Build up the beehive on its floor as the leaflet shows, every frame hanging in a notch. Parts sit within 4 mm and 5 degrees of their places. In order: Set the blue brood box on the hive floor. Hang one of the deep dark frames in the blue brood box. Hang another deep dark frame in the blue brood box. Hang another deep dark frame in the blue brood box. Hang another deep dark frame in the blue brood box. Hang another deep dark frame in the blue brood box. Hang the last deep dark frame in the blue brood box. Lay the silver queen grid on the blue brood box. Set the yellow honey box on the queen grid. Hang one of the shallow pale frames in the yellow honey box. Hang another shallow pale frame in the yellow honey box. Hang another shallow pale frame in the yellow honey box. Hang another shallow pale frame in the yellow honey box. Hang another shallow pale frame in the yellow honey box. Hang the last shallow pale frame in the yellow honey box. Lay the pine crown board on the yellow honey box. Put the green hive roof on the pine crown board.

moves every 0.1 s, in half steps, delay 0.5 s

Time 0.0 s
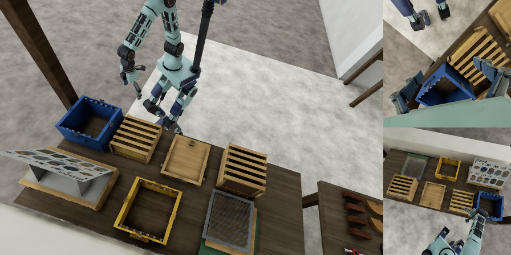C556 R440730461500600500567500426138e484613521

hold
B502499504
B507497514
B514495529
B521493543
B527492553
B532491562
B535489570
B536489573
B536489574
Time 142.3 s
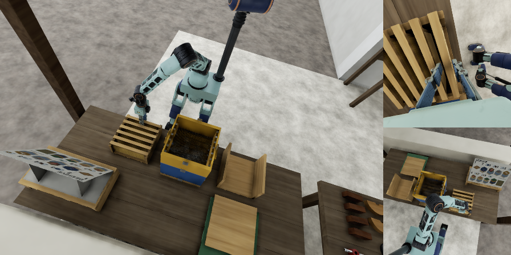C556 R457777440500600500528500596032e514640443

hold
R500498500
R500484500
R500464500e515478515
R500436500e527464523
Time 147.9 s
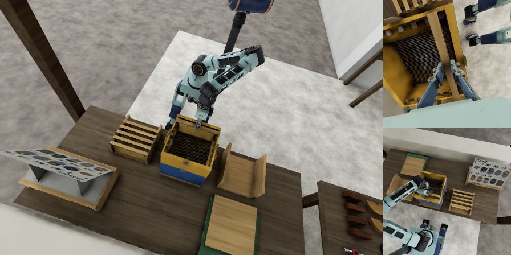C556 R543723402500600500528500596021e605643464

hold
R500500500498500500510
R500500500498500500504
hold
hold
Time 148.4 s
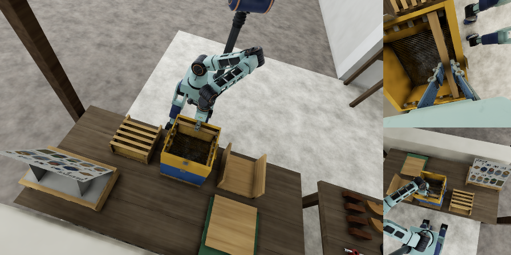C556 R543726402500600500528500596021e605644463

R500498500
R500482500
R498464500502500500500
R486440505
R468428509
R437448519
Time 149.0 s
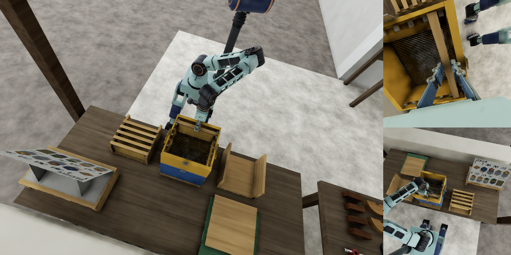C556 R543726402500600499528501596025e605644464

R409482528
R395500533
R395506533
R395512533
R397518530
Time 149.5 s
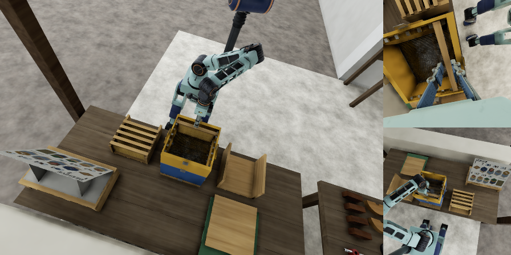C556 R540714403500600500528500596025e602640465

R401530530
R407544530
R413558528
R419568523
R427576521
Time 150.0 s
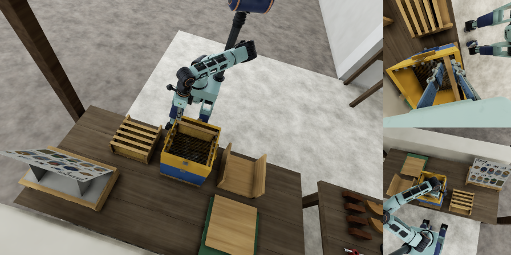C556 R513713411501600500528500596025e587634457

R429580521
R431582521
R431582521
R431582521
R431580521
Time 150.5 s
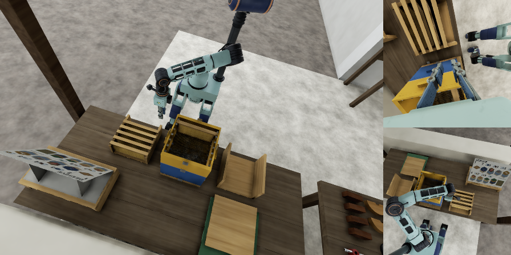C556 R488726419501600500528499596025e568634445

R433578521
R441570517e437548473
R455554514
R470536509
R484518505
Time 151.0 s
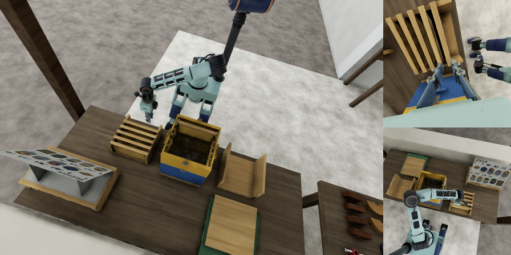C556 R469748425501600500528499596025e548643433

hold
hold
hold
R500512500500500500508
R500526500
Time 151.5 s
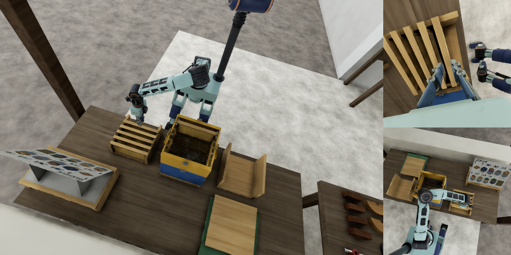C556 R455765429501600500528499596025e532654427

R498538500
R500540498
R500536500
R500528500
R500514500
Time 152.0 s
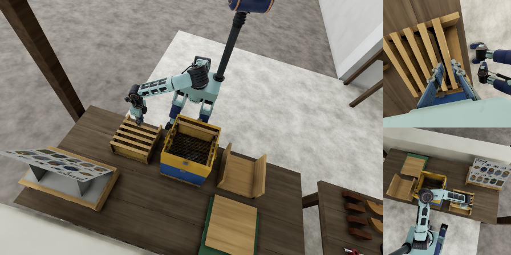C556 R454767429500600500528500596025e531655427

R500504500
hold
hold
R500500500500500500467
hold
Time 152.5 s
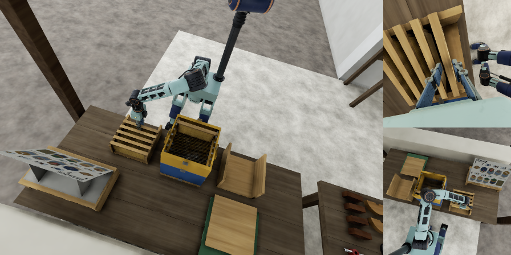C556 R454776429500600500528500596033e528660425

hold
hold
hold
hold
R500490500
R500474500
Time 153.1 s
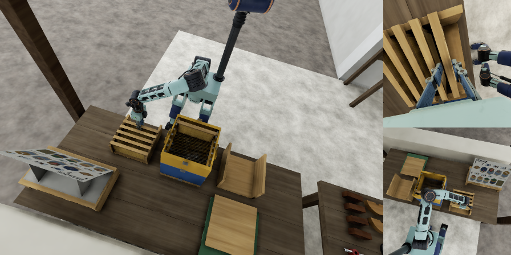C556 R454777429500600500528500596026e528660425

R500450500
R500426500
R502408498
R504398498500500500500
R508396498
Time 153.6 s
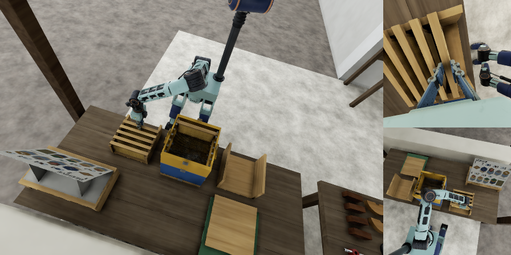C556 R454776429500600500528500596021e528659425

R514396493e539460524
R522396491
R528398489
R529398487
R531402487
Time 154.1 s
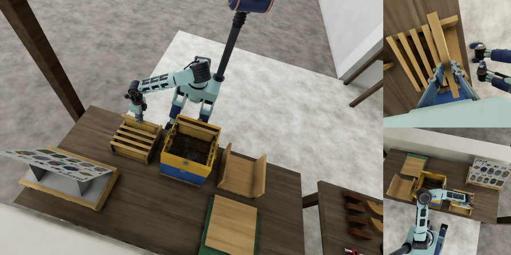C556 R454756429500600500528500596021e534649430

R533402485
R533402487
R539404482
R549412478
R565428473
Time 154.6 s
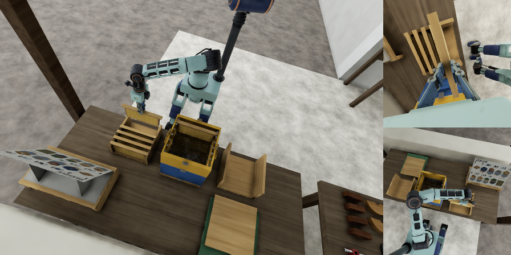C556 R460727427500600500529500596021e546637438

R581446467
R590466462
R594486460
R596498458
R598500458e567518511
